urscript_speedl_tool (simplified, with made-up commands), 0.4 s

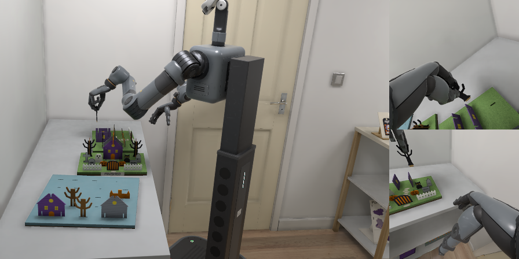R -139 687 2140, -19 85 -50, -86 10 50, 96, tips 17 -13 122, 29 106 123, 6 107 125, -18 107 121. L -465 586 1979, -5 100 -2, 98 5 21, 0, tips 17 -41 123, 24 -55 124, 6 -53 124, -14 -43 56. Base. Camera 764, 3 32 95, 100 -9 0

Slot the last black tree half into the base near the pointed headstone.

right: speedl(in_tool([0.000, 0.000, 0.000, 0.00, 0.00, 0.00]), a=5)
right: rq_move(0)
right: set_thumb([0.000, 0.000, 0.000])
right: set_index([0.000, 0.000, 0.000])
right: set_middle([0.000, 0.000, 0.000])
right: set_ring([0.000, 0.000, 0.000])
left: speedl(in_tool([0.113, 0.060, 0.135, 0.01, 0.01, 0.04]), a=5)
left: rq_move(255)
left: set_thumb([0.000, 0.000, 0.000])
left: set_index([0.000, 0.000, 0.000])
left: set_middle([0.000, 0.000, 0.000])
left: set_ring([0.000, 0.000, 0.000])
set_base([0.000, 0.000, 0.000])
